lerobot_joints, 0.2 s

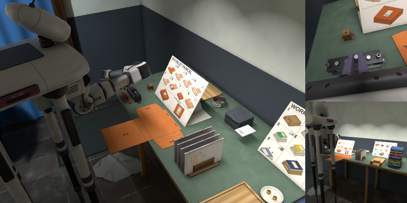R joints 5 95 -112 111 -137 98 126, 718 287 884, 77 -20 -61, -25 -97 0, 11. Torso joints 662. Base. Camera -95 -999 1808, 50 65 -57, 77 -64 -6
{"j1.pos": 5.1, "j2.pos": 94.7, "j3.pos": -112.0, "j4.pos": 110.7, "j5.pos": -137.2, "j6.pos": 97.6, "j7.pos": 125.8, "grip.pos": 10, "t1.pos": 661.7, "forward.pos": 0.0, "left.pos": 0.0, "turn_left.pos": 0.0}

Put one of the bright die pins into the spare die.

{"j1.pos": 5.0, "j2.pos": 94.6, "j3.pos": -112.2, "j4.pos": 110.6, "j5.pos": -137.4, "j6.pos": 97.5, "j7.pos": 125.8, "grip.pos": 0, "t1.pos": 661.8, "forward.pos": 0.0, "left.pos": 0.0, "turn_left.pos": 0.0}
